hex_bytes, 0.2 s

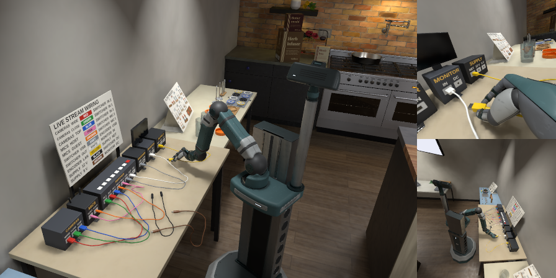R -188 1151 1838, -80 59 3, 3 -1 100, 3, tips 15 33 124, 16 58 125, 6 44 63. Base. Camera 2043, 2 48 88, 100 -3 0

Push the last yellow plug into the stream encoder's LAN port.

A027FA687800800800FFF80080080080080080080180E7FE800800800
